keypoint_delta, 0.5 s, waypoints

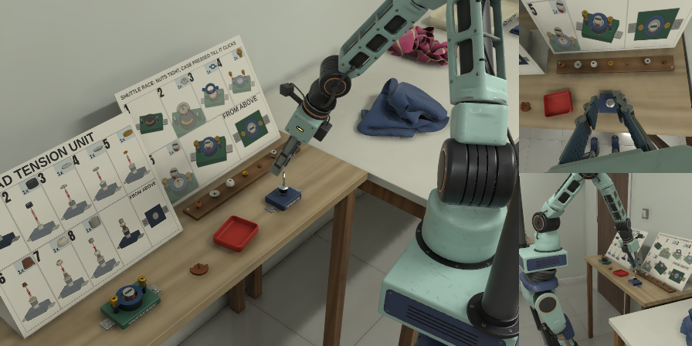R 50 921 1281, -37 91 19, 45 0 89, 32. Base. Camera 1035, 0 60 80, 100 0 0

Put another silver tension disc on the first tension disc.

R384503498501501504514502507 B500500500
